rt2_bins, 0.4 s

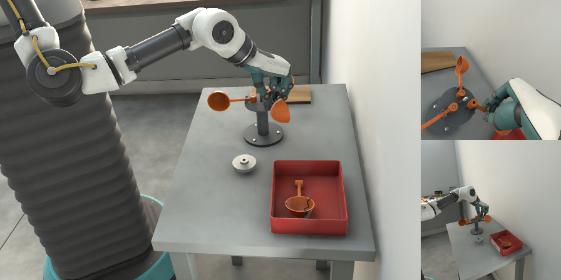R 473 -456 136, 3 -4 -100, 100 -8 3, 1, tips 15 38 125, 25 54 127, 7 56 125, -10 43 55, -22 42 51. Base. Camera 112 -1187 635, 22 78 -59, 93 -35 -13

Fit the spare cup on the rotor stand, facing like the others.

0 127 129 127 130 127 128 255 128 128 128 128 128 128 128 128 128 128 128 128 128 128 128 128 128 128
